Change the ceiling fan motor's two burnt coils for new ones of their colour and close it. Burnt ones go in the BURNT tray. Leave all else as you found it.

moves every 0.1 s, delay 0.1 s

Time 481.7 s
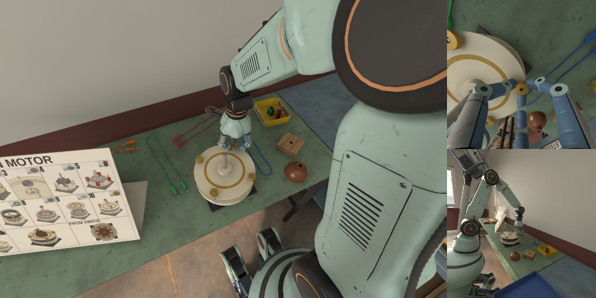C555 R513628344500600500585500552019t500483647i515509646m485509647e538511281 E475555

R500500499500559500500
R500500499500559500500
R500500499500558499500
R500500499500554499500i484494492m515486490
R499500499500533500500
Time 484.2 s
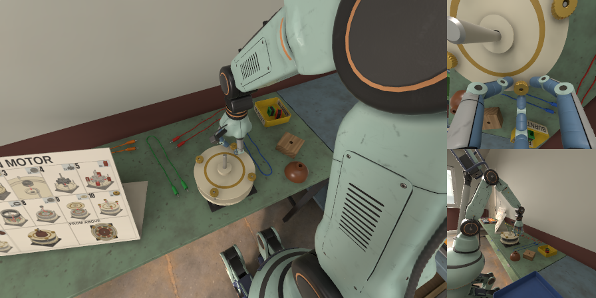C555 R513629344499600500461499592033t500475647i521512646m479512647e538511281 E475555

R500500500500442500500
R500500500500441500500
R500500500500442500500
R500500500500442500500
R500500500500441500500
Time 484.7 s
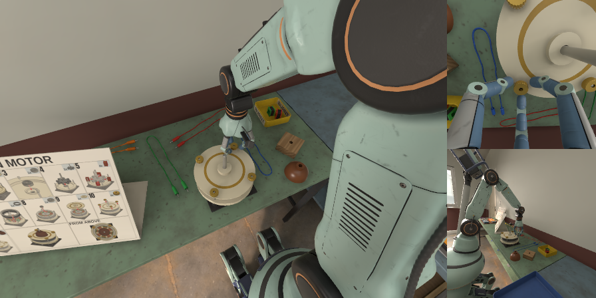C555 R513629344500600500400500506033t500475647i521512646m479512647e538511281 E475555

R500500500501441500500
R500500500500441500500
R500500500500442500500
R500500500500441501500
R500500500500441501500
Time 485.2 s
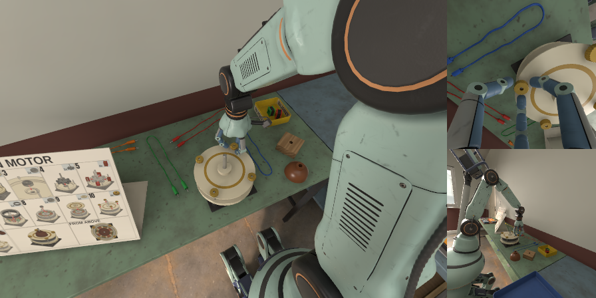C555 R513629344500600500451500413033t500475647i521512646m479512647e538511281 E475555

R500500500500445500500
R500500500500467500500
R500500500500488500500
hold
hold
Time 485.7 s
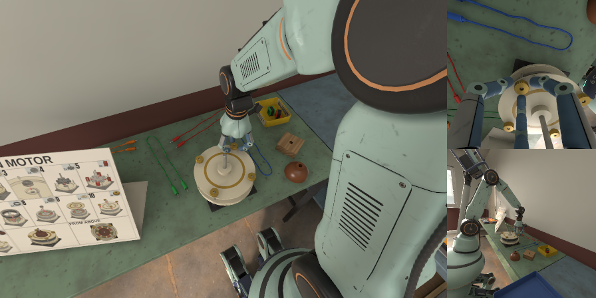C555 R513629344500600500514500401033t500475647i521512646m479512647e538511281 E475555

Rt500506500i497498501m504498500
R500500500500501500500
Rt500506500i496498500m504498500
R500500500500502500500t500506500i495497500m505497500
R500500500500505500500t500501500i495497500
R500500499500511500500t500500499i498498500m505497500
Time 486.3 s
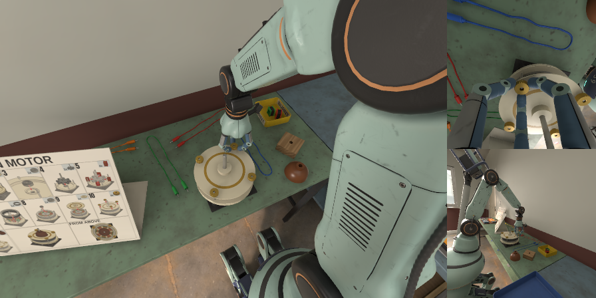C555 R513629344500600500512500401024t500481647i518510647m483510647e538511281 E475555

R500500499500529500500t500505498i496498498m503498499
R500501500500548500500t500511496i490496495m508495496
R500501500500556500500t500515494i485494492m511493493
R500500499500558499500t500515494i484493492m513491492
R500500499500559499500t500515493i483492491m514490491
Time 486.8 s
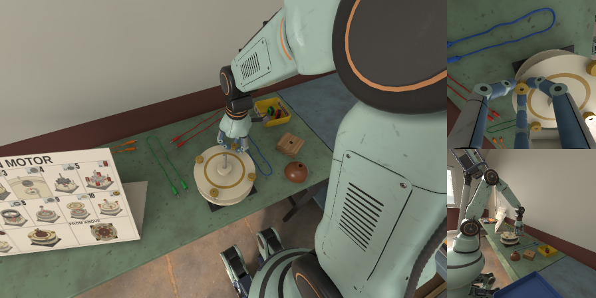C555 R513629344499600500450500413020t500482647i517508647m485509647e538511281 E475555

R499500499500558500500t500515493i483492491m515489490
R499500499500558500500i483493491
R499500500500558500500
R499500500500558500500
R499500500500558501500
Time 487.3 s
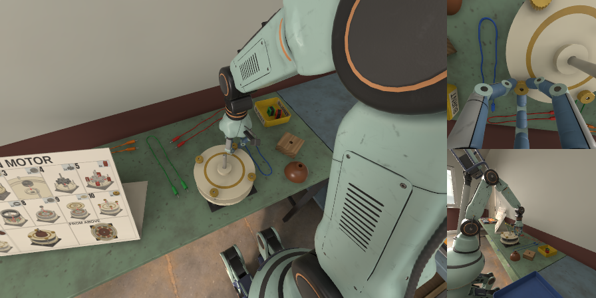C555 R513629344500600501400500495019t500482647i516508646m485509646e538511281 E475555

R499500500500559501500
R499500500500558500500
R499500500500558500500
R500500500500558500500
R500500500500559500500
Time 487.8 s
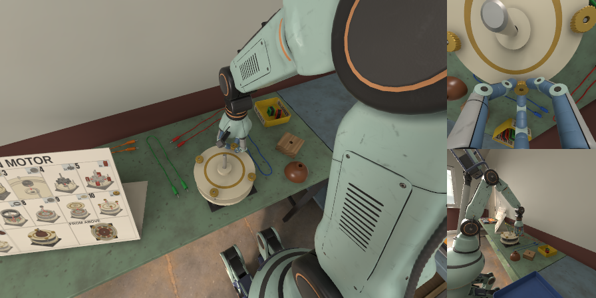C555 R513629344500600501450499586019t500483647i515508646m485509646e538511281 E475555

R500500500500558500500
R500500500500558500500
R500500500500558500500
R500500500500558500500m516488490
R500500500500559500500
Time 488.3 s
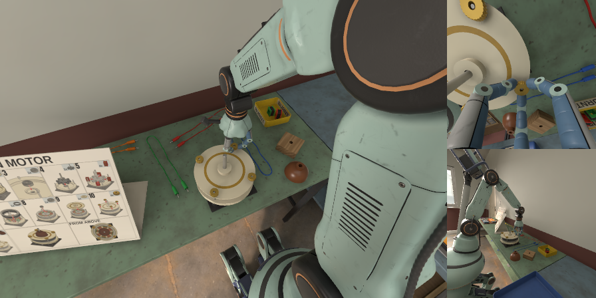C555 R513629344500600500564500577019t500483647i515509646m485509646e538511281 E475555

R500500500500558500500
R500500499500558500500
R500500499500558500500
R500500499500559499500
R500500499500558499500
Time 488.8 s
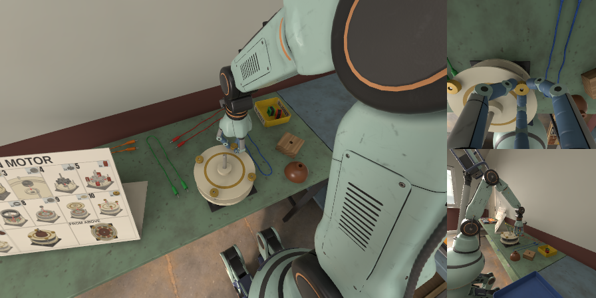C555 R513629344499600500597501477019t500483647i516509646m485509646e538511281 E475555

R500500499500554500500i483494491m515487490
R500500499500534500500
hold
hold
hold
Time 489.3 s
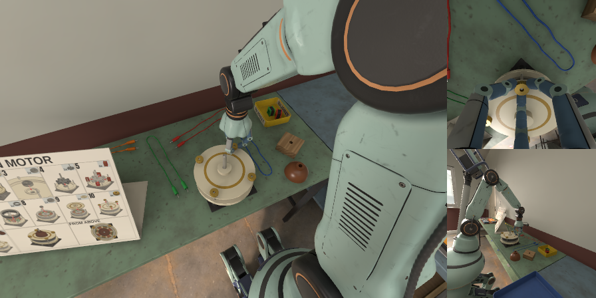C555 R513629344500600501556501417019t500483647i515509646m485509646e538511281 E475555

Rt500507497i491496496m508494496
R500500499500495500500t500501500i500499500m501500500
R500500499500474500500t500498500i502501500m498501500
R500500499500452500500t500496500i503502500m496502500
R500500499500443500500t500494499i505503500m495503500
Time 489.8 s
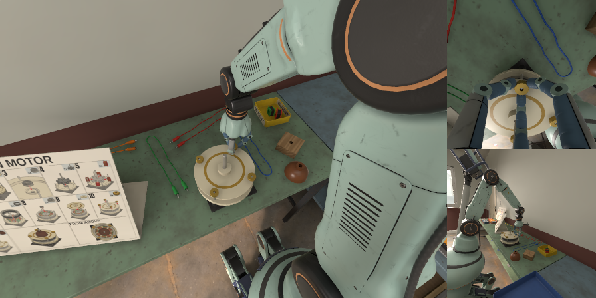C555 R513629344500600501576501435023t500480648i517510647m483509647e538511281 E475555

R500500500500441500500t500494499i505503500m495503500
R500500501500441500500t500497500i503501500m498502500
R499500500500441500500
R500500500500441500500
R500500500500441500500
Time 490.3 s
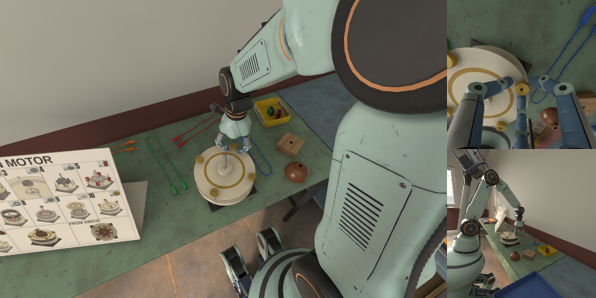C555 R513629344500600501592500540033t500475647i522512647m479512647e538511281 E475555

R500500500500442501500
R500500500500442501500
R500500500500441500500
R500500500500440500500
R500500500500441500500
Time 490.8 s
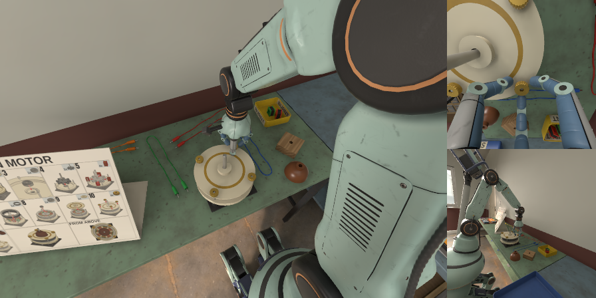C555 R513629344499600501505499600033t500475647i522512647m479512647e538511281 E475555

R500500500500441500500
R500500500500442500500
R500500500500442500500
R500500500500441500500
R500500500500441500500
